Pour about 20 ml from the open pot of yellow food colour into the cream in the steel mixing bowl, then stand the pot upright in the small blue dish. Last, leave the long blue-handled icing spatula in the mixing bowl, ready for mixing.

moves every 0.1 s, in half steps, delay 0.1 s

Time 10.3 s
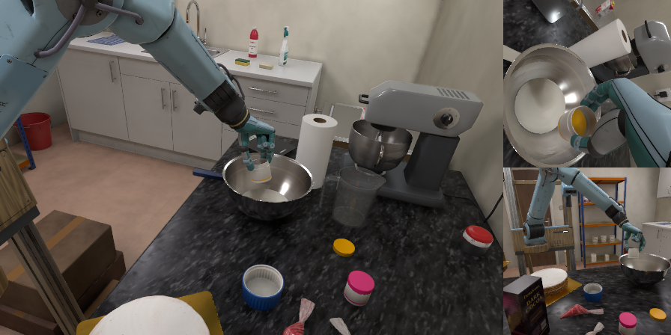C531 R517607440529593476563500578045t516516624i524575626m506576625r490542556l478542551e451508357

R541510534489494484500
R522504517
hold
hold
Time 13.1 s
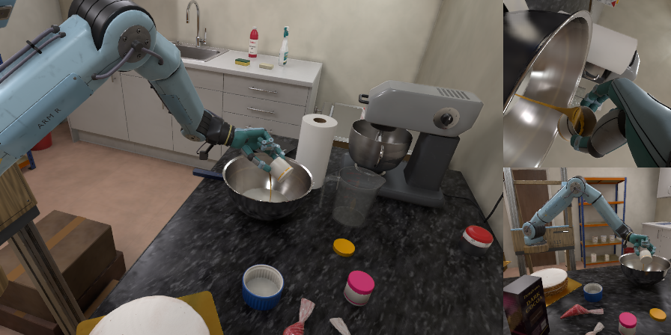C531 R524612446575535444560500580045t516516624i524575626m506576625r490542556l478542551e447524388

R498498499493500492500
hold
hold
R498498499
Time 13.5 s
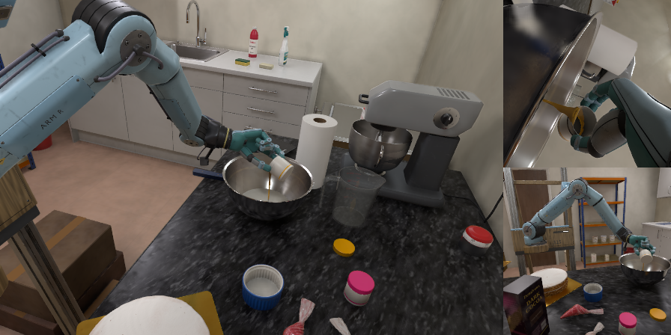C531 R524612446577527442560500580045t516516624i524575626m506576625r490542556l478542551e446526391

hold
hold
hold
hold
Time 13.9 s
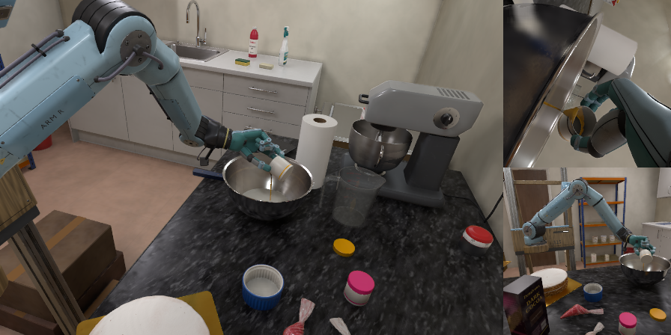C531 R524612446577527442560500580045t516516624i524575626m506576625r490542556l478542551e446526391

hold
hold
hold
hold
